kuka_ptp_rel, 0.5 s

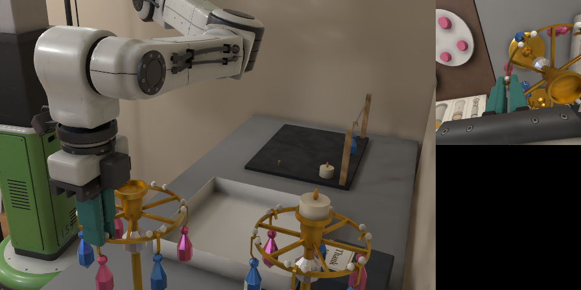R joints 43 82 79 61 -77 -96 -93, 481 -591 1037, 0 1 -100, 15 99 1, 11. Torso joints 485. Base. Camera 759 -1019 1367, -24 89 -39, 96 27 1

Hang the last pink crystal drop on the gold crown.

PTP_REL {A1 -0.36, A2 -0.19, A3 -0.07, A4 0.54, A5 0.11, A6 0.37, A7 -0.14}
GRIP(26.2)
